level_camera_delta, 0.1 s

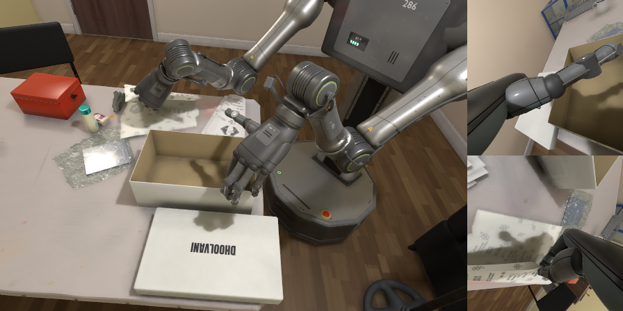R -236 550 763, -35 52 77, -49 60 -63, 0, tips 18 48 149, 20 64 150, 8 54 74, -12 51 66, -26 50 60. L 71 490 382, 0 100 0, 78 0 62, 82, tips 146 -24 50, 25 -124 148, 5 -124 149, -15 -125 145, -32 -83 130. Camera 1367, 5 74 67, 100 -7 0

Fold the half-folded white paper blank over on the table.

R500502499505499501500t500514495i502485495m500499501r500500501l500500500 L500500500500500500501t500500500l502500500
